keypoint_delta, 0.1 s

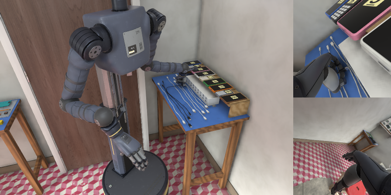R -89 651 548, 0 100 0, 88 0 -48, 96, tips 15 -12 123, 21 106 124, 4 106 125, -13 107 122, -28 104 102. L 262 831 1436, 10 99 -12, 18 -14 -97, 1, tips 17 -35 107, 19 -56 108, 6 -46 62, -10 -43 55, -22 -42 51. Base. Camera 830, -3 54 84, 100 5 0

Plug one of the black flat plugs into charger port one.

Rt500500500i500500500m500500500r500500500l500500500 L500500500501499496499501504t500504500i499497500m500500500r500500500l501500501
